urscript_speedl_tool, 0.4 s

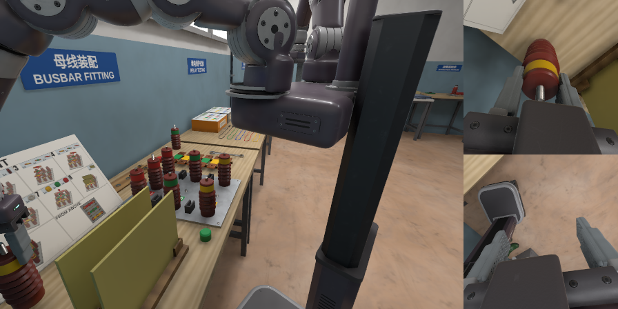R 302 67 1100, 0 100 0, 64 0 77, 94. L -422 344 300, 0 100 1, 96 0 29, 46. Base. Camera 1351, 0 39 92, 100 -1 0

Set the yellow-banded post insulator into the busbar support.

speedl(in_tool([-0.002, 0.001, 0.000, 0.00, 0.00, 0.00]), a=5) # right
rq_move(0) # right
speedl(in_tool([0.060, 0.097, -0.265, 0.02, -0.01, -0.84]), a=5) # left
rq_move(147) # left
set_base([0.000, 0.000, 0.000])
